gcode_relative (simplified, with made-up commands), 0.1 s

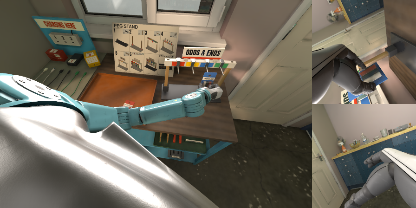R 233 -493 100, 93 16 -34, 25 -93 25, 96, tips 15 -12 123, 21 106 124, 4 106 125. L 578 100 173, 78 52 -35, -55 83 0, 26, tips 15 -18 124, 15 -73 125, 6 -44 67. Base. Head 38 55. Camera 108 44 602, 45 35 -82, 62 -79 0

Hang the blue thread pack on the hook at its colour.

T2 G91 G1 X0.0 Y0.0 Z0.0 A0.0 B0.0 C0.0 S10.4
